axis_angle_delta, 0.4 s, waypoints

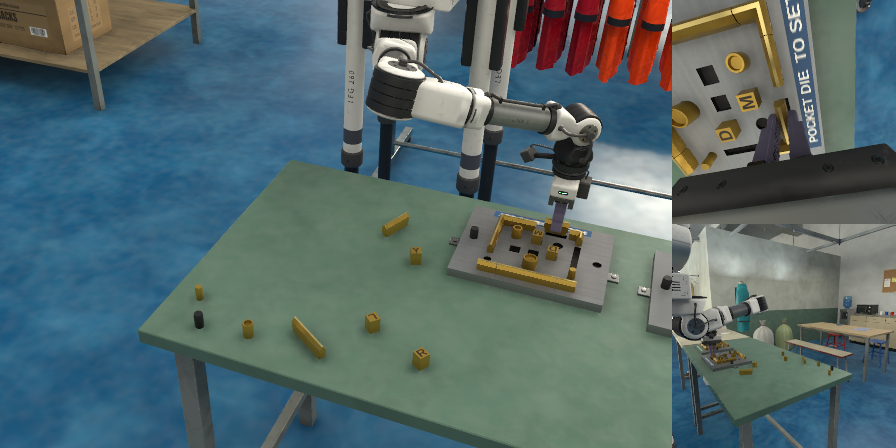R 401 404 49, 0 -1 -100, -100 -2 0, 11. Base. Camera 1741 478 927, -76 -31 -57, -39 92 1

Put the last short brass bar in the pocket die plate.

position: 0.0 0.0 -0.2; rotation: 0.62 -0.42 0.67 0.1; gripper: 0.0
base: 0.0 0.0 0.0
